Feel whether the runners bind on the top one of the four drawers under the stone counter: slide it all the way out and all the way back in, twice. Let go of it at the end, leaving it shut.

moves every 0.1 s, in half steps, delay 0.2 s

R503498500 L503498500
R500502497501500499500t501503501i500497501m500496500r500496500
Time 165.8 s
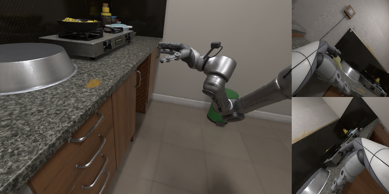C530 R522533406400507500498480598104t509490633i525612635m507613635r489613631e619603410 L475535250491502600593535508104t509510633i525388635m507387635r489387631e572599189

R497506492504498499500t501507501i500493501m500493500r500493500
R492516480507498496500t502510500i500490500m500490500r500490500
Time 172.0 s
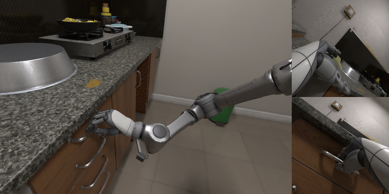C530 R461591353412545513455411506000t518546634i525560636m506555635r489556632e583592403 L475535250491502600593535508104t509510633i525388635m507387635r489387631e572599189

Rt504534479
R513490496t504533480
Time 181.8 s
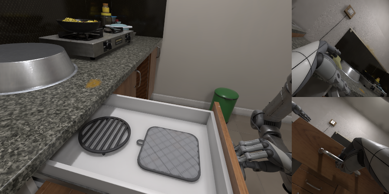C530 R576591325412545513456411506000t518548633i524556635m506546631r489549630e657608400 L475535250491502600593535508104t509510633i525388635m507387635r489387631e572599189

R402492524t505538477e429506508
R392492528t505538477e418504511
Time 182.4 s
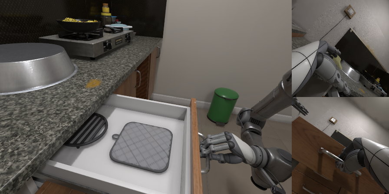C530 R553591331411544513456410506000t518548633i524556635m506546631r489547629e639609403 L475535250491502600594535508104t509510633i525388635m507387635r489387631e572599189

R391490526t505538477e424486508
R391490526t505538477e425484507
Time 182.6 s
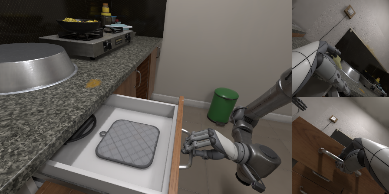C530 R541591334411545513456410506000t518548633i524556635m506546631r489547629e631608404 L475535250491502600594535508104t509510633i525388635m507387635r489387631e572599189

R391490526t505538477e426482505
R394490526t505538477e426478505
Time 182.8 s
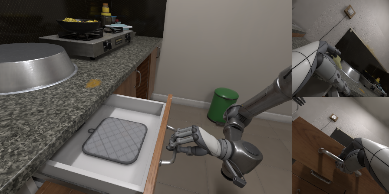C530 R527591337411544513456410506000t518548633i524556635m506545631r489547629e623606405 L475535250491502600594535508104t509510633i525388635m507387635r489387631e572599189

R394490526t505538477e426478503
R394490526t505538477e429476500
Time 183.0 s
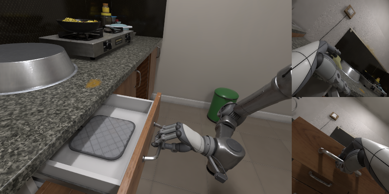C530 R515591340411544513456410506000t518548633i524556635m506545631r489547629e616605406 L475535250491502600594535508104t509510633i525388635m507387635r489387631e572599189

R391490526t505538477e429474497
R391490526t505538477e429472494
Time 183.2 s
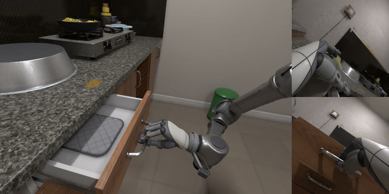C530 R506591342411544513456410506000t518548633i524556635m506545631r489547629e608602406 L475535250491502600594535508104t509510633i525388635m507387635r489387631e572599189

R394490526t505538477e429472491
R397490526t505538477e432470488
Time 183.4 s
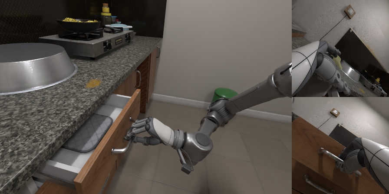C530 R492591345411544513456410506000t518548633i524556635m506545631r489547629e601600406 L475535250491502600594535508104t509510633i525388635m507387635r489387631e572599189

R402490524t505538477e436470487
R416490521t505538477e445474484
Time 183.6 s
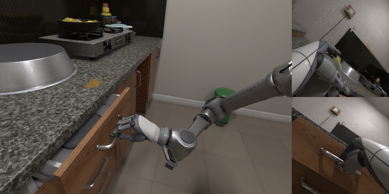C530 R480591348411544513456410506000t518548633i524556635m506545631r489547629e594597405 L475535250491502600594535508104t509510633i525388635m507387635r489387631e572599189

R436490515t505538477e456478487
R460488511t505538477
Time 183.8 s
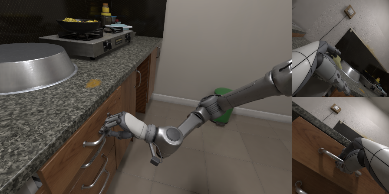C530 R472591350411544513456410506000t518548633i524556635m506545631r489547629e588594404 L475535250491502600594535508104t509510633i525388635m507387635r489387631e572599189

R477488506t505538477
Rt505538477
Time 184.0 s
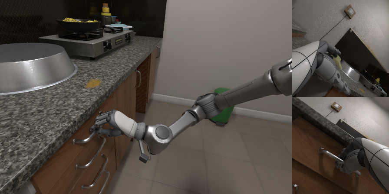C530 R462591353411544513456410506000t518548633i524556635m506545631r489547629e583592403 L475535250491502600594534508104t509510633i525388635m507387635r489387631e572599189

R499490501t505538477
Rt505538477
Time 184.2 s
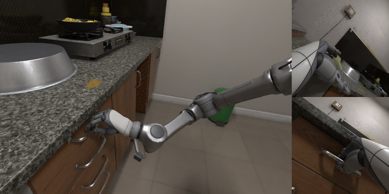C530 R459591353411545513456410506000t518548633i524556635m506545631r489546629e582591402 L475535250491502600594534508104t509510633i525388635m507387635r489387631e572599189

Rt505538478
R500490503t505538478
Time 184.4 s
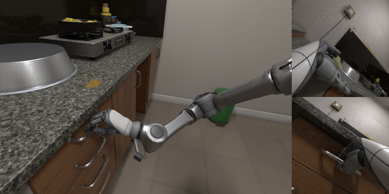C530 R459591353411544513456410506000t518548633i524556635m506545631r489546629e581591402 L475535250491502600594535508104t509510633i525388635m507387635r489387631e572599189

R504494501t505538477
R508498500t505537478
Rt503525486i498486493m500504500r500506501
Rt499501498i500503499m501514503r500514502
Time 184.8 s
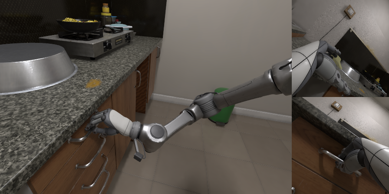C530 R459591353411544513456410506000t518548633i524556635m506545631r489546629e582591402 L475535250491502600594535508104t509510633i525388635m507387635r489387631e572599189

Rt497482502i501515501m501524505r500525503
Rt496478502i501515501m501521504r500519502
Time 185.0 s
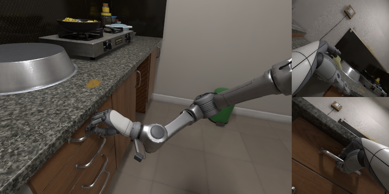C530 R459592353411544513456410506000t518549632i524557635m506546631r489548629e582591402 L475535250491502600594535508104t509510633i525388635m507387635r489387631e572599189

Rt496478502i501512501m500516502r500513501
Rt498491500
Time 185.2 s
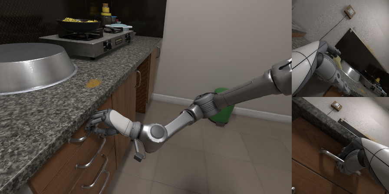C530 R459591353411544513456410506000t518545632i524561634m506557633r489560631e582591402 L475535250491502600594535508104t509510633i525388635m507387635r489387631e572599189

Rt500499500
R504500501
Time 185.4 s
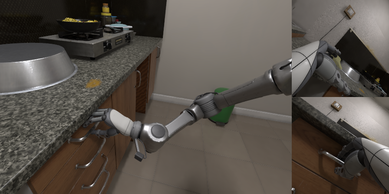C530 R460591353411545513456411506025t515529634i525572636m507570635r489571632e582591402 L475535250491502600593535508104t509510633i525388635m507387635r489387631e572599189

R513498499t500502500
R521496496
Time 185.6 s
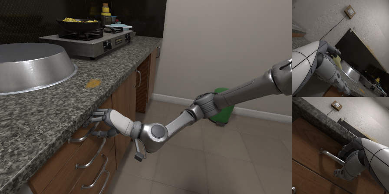C530 R460591353412545513455411506030t515527634i525573635m506573635r489573632e582591402 L475535250491502600594535508104t509510633i525388635m507387635r489387631e572599189

R531492494
R535486493
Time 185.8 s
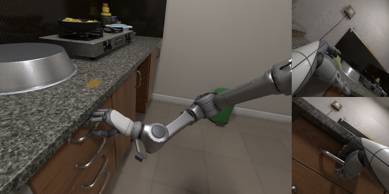C530 R461591353412545513455411506029t515528634i525573635m506573635r489573632e582592402 L475535250491502600594535508104t509510633i525388635m507387635r489387631e572599189

R547484490e521508510
R558484487t500498500i500502500m500502500r500503500e525510511
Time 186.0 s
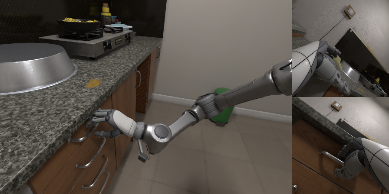C530 R463591352412545513455411506028t515528634i525573635m506573635r489573632e584592403 L475535250491502600593535508104t509510633i525388635m507387635r489387631e572599189

R569482485t499494500i500506500m500506500r500506500e534514511
R578480482t499491500i500509500m500509500r500509500e540516509
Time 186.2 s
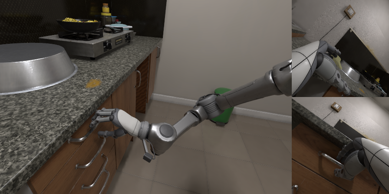C530 R468589351412545513455411506028t515528634i525573635m506573635r489573632e587593404 L475535250491502600593535508104t509510633i525388635m507387635r489387631e572599189

R582480481t498489500i500511500m500511500r500511499e541516507
R581480482t498489500i500511500m500511500r500511499e537516506
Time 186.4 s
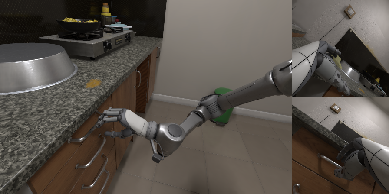C530 R473588350412545513455411506030t515528634i525574635m506574635r489574632e590595405 L475535250491502600593535508104t509510633i525388635m507387635r489387631e572599189

R572478485t498489500i500511500m500511500r500511500e533516504
R564476488t498489500i500511500m500511500r500511500e527512502
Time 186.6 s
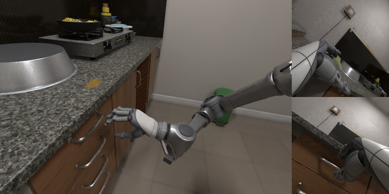C530 R483586347412545513455411506045t514520634i525582635m506582635r489582632e595596406 L475535250491502600593535508104t509510633i525388635m507387635r489387631e572599189

R552480487t498489500i500511500m500511500r500511500e521510499
R541484490t498489500i500511500m500511500r500511500e516506499
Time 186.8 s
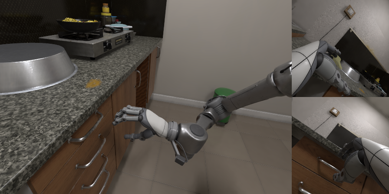C530 R491583346412545513455411506059t512513634i525589635m506589635r489589631e598598407 L475535250491502600593535508104t509510633i525388635m507387635r489387631e572599189

R528488494t498489500i499511500m500511500r500511500
R517490497t498489499i499510500m500511500r500510500
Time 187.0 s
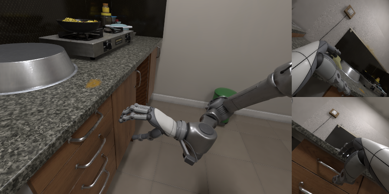C530 R497581344412545513455411506073t511507634i525596636m506596635r489596631e601599407 L475535250491502600593535508104t509510633i525388635m507387635r489387631e572599189

Rt499491499m500510500r500509500
R503498500t499494499i500506499r500507500
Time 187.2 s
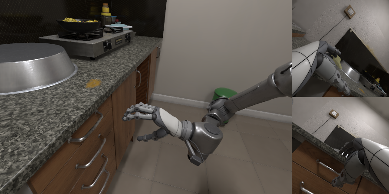C530 R500580343412545513455411506087t510499634i525603636m506603635r488603632e602600407 L475535250491502600593535508104t509510633i525388635m507387635r489387631e572599189

hold
hold
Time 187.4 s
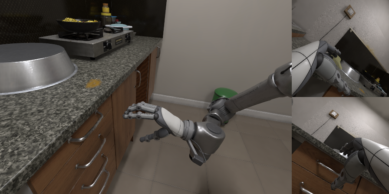C530 R500580343412545513455411506100t509493633i525609636m506610635r488609631e603600407 L475535250491502600593535508104t509510633i525388635m507387635r489387631e572599189

hold
hold
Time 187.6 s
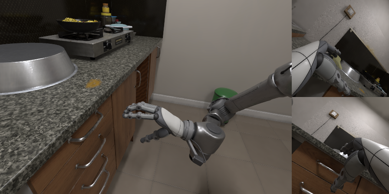C530 R500580343412545513455411506104t509490633i525612635m506612635r488613632e603600407 L475535250491502600594535508104t509510633i525388635m507387635r489387631e572599189

hold
hold
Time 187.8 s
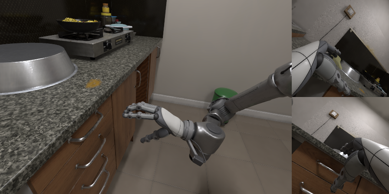C530 R500580343412545513455411506104t509490633i525612635m506613635r488613632e603600407 L475535250491502600593535508104t509510633i525388635m507387635r489387631e572599189

hold
hold
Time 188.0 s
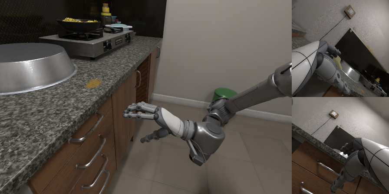C530 R500580343412545513455411506104t509490633i525613635m506613635r488613632e603600407 L475535250491502600593535508104t509510633i525388635m507387635r489387631e572599189

hold
hold
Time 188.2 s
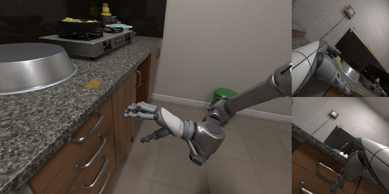C530 R500580343412545513455411506104t509490633i525613635m506613635r488613632e603600407 L475535250491502600593535508104t509510633i525388635m507387635r489387631e572599189

done
